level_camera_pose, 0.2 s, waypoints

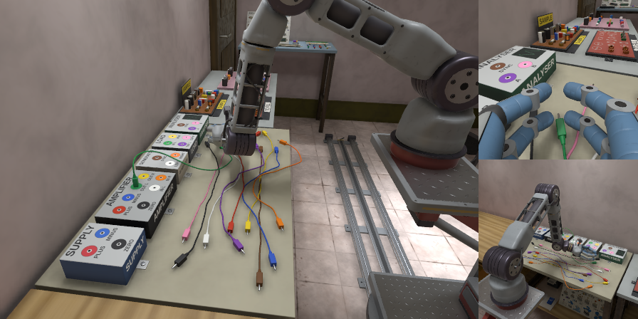R -58 449 980, -25 31 92, 96 0 27, 12, tips 18 -14 146, 18 14 146, -18 14 147, -18 -13 146. Base. Camera 514, 1 49 87, 100 -2 0
R486612495475531592596500527012t500500500i500500500m500500500r500500500 B500500500

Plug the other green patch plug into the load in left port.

R486613494476535591597500525012
